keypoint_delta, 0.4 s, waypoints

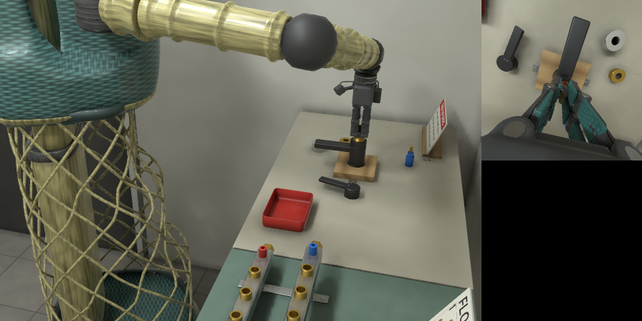R 353 707 1525, 0 100 0, 28 0 96, 14. Base. Camera 842, 0 47 88, 100 0 0

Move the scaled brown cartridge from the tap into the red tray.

R499450490506500513498500487 B501500500
